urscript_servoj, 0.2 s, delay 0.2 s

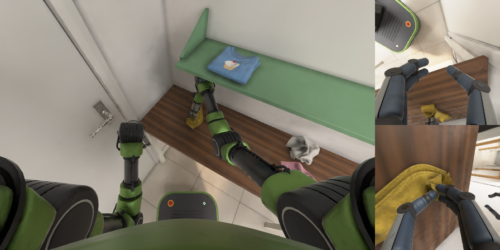R joints -14 37 69 -2 -104 -138, 589 -38 844, -54 28 -79, -70 37 61, 0, tips 0 -7 145, 12 5 146, -12 6 147. L joints -6 -11 141 -22 -92 -148, 412 226 877, 7 -4 -100, 83 55 4, 34, tips 0 26 145, 12 -25 146, -12 -25 146. Torso joints 540. Base. Camera 102 1 1531, 52 0 -85, 0 -100 0
servoj([-0.2461, 0.6463, 1.2100, -0.0306, -1.8214, -2.4170]) # right
rq_move(255) # right
set_thumb([0.000, -0.007, 0.145]) # right
set_index([0.012, 0.005, 0.146]) # right
set_middle([-0.012, 0.006, 0.147]) # right
servoj([-0.0965, -0.1838, 2.4523, -0.3888, -1.6141, -2.5850]) # left
rq_move(186) # left
set_thumb([0.000, 0.026, 0.145]) # left
set_index([0.012, -0.025, 0.146]) # left
set_middle([-0.012, -0.025, 0.146]) # left
set_torso([0.540])
set_base([0.000, 0.000, 0.0000])

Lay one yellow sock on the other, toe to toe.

servoj([-0.2497, 0.6215, 1.2667, -0.0917, -1.7879, -2.4168]) # right
rq_move(254) # right
set_thumb([0.000, 0.016, 0.132]) # right
set_index([0.012, -0.012, 0.137]) # right
set_middle([-0.012, -0.015, 0.137]) # right
set_thumb([0.000, 0.027, 0.145]) # left
set_base([0.000, 0.000, 0.0007])
